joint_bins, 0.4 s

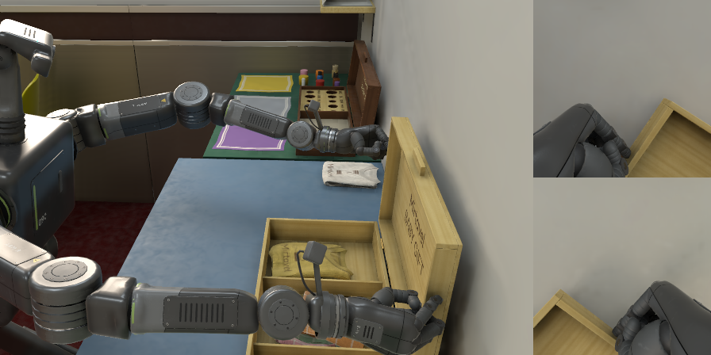R joints 103 35 -100 41 -117 4 -59, 858 -341 1046, 76 64 -12, 65 -76 -1, 0, tips 21 44 80, 17 49 125, 6 43 75, -10 40 66, -23 39 60. L joints 108 22 -116 46 142 10 42, 858 154 1048, 62 -75 -21, -78 -57 -25, 0, tips 21 -44 80, 17 -52 126, 6 -43 74, -10 -40 66, -22 -38 60. Torso joints 183. Base. Camera 671 -940 1561, -8 88 -47, 100 8 -1

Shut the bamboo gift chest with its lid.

120 144 151 154 108 137 128 0 128 128 128 128 127 128 128 128 128 128 128 128 128 128 128 138 138 114 155 142 141 122 0 128 128 128 129 132 126 128 128 128 128 128 128 128 128 128 128 128 128 128
